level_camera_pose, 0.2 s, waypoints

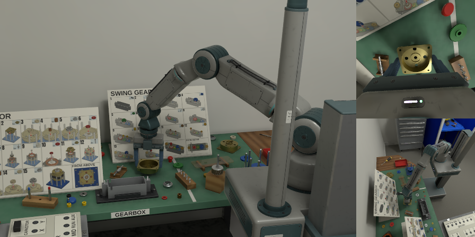R -97 806 1592, 0 100 -1, 100 0 -7, 82. Base. Camera 846, 1 36 93, 100 -2 0
R476702648500600499600500493082 B500500500

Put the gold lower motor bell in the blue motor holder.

R481694648500600499600500494074
